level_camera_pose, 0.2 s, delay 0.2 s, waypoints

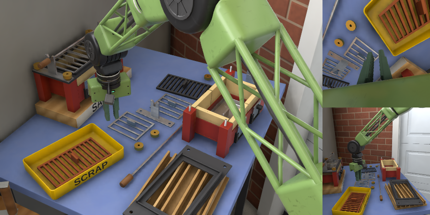R -139 724 897, 0 100 -1, -93 0 -37, 15. Base. Camera 797, 1 60 80, 100 -1 0
R465681474500600499407500463015 B500500500

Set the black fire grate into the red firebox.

R482679494500600500401500486018
